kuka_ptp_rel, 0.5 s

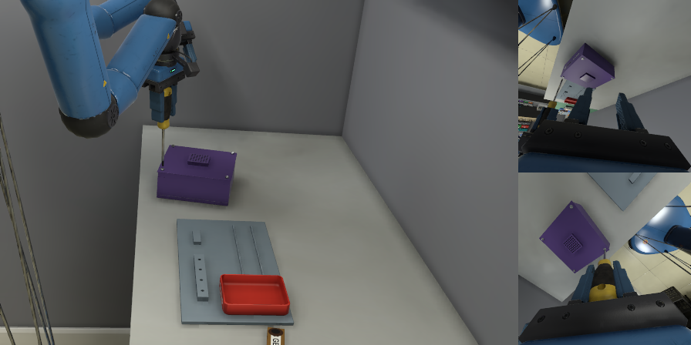R joints -42 18 101 0 -111 -77, 431 101 222, 11 9 -99, -87 -48 -14, 31. L joints 27 32 74 39 -113 -101, 588 329 247, 11 -59 -80, 99 7 9, 44. Torso joints 842. Base. Camera -185 -1236 735, 51 76 -40, 85 -51 11

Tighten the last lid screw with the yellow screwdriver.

R: PTP_REL {A1 -0.04, A2 0.19, A3 -0.22, A4 -0.26, A5 0.10, A6 -25.25}
R: GRIP(0.0)
L: PTP_REL {A1 -0.01, A2 -0.03, A3 0.07, A4 0.01, A5 -0.02, A6 0.03}
